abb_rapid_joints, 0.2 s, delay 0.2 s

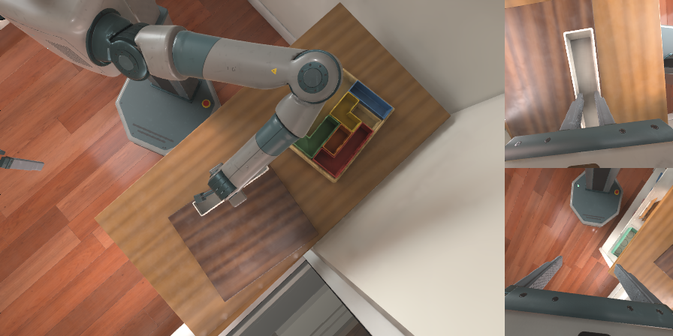R joints 96 18 -74 119 -76 103 -76, 442 -13 295, 0 0 -100, 0 100 0, 128. L joints 37 111 -65 132 -94 59 -6, 283 554 100, 0 0 -100, -52 -85 0, 27. Torso joints 688. Base. Camera 282 621 1128, -8 -2 -100, -40 92 1
T_ROB_R: MoveAbsJ [95.6,17.7,-73.8,119.0,-76.4,102.9,-76.4], vmax, fine, tool0;
T_ROB_R: g_MoveTo 128.0;
T_ROB_L: MoveAbsJ [36.7,111.1,-64.6,131.7,-94.3,59.4,-5.6], vmax, fine, tool0;
T_ROB_L: g_MoveTo 27.1;
Set_torso [687.8];
Set_base [0.0,0.0,0.0];

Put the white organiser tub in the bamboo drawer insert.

T_ROB_R: MoveAbsJ [95.6,17.7,-73.8,118.9,-76.4,102.9,-76.4], vmax, fine, tool0;
T_ROB_L: MoveAbsJ [39.1,113.8,-63.0,132.6,-90.3,62.0,-7.9], vmax, fine, tool0;
T_ROB_L: g_MoveTo 30.1;
